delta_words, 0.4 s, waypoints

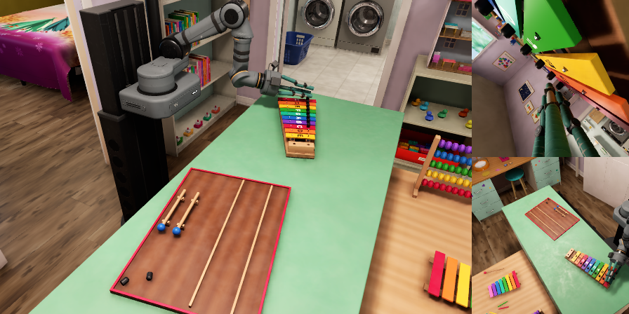R 313 586 1294, 98 22 2, -22 98 0, 21. Base. Camera 665, 1 58 81, 100 -2 0

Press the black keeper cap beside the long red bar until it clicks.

R left 1 down 10 near 1 tipaway 0 close 21
